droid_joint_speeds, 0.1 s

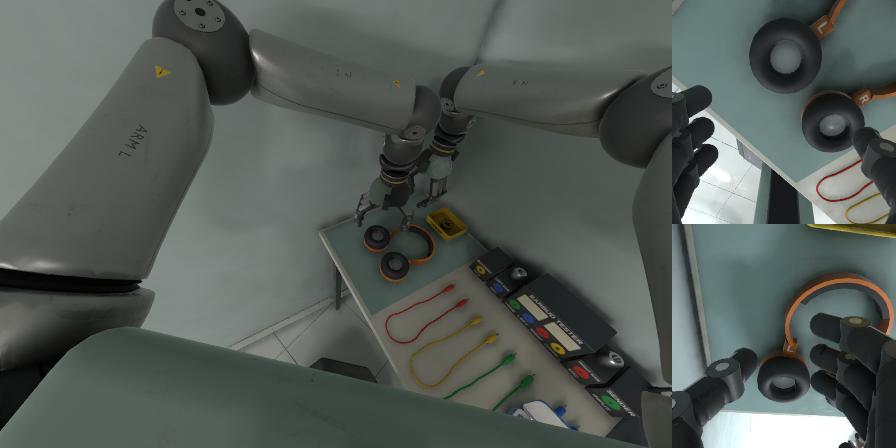R joints 109 10 -130 60 -66 42 -88, 651 -136 144, -10 10 -99, -66 -75 0, 36, tips 0 -27 145, 23 26 147, 0 26 147, -23 26 147. L joints 113 1 -114 87 -68 24 -102, 524 -34 151, -1 1 -100, -13 -99 -1, 96, tips 0 58 145, 23 -56 147, 0 -56 147, -23 -55 147. Torso joints 707. Base. Camera 130 14 624, 60 12 -79, 19 -98 0

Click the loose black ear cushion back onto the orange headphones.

done
